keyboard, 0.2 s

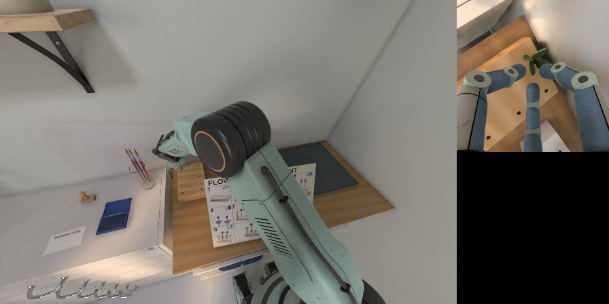R -243 595 486, -14 88 45, 71 -23 67, 20, tips 0 -18 146, 15 9 147, -16 9 147. Base. Camera 1509, 0 72 69, 100 0 0

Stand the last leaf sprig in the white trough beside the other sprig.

> a2 f9 w4
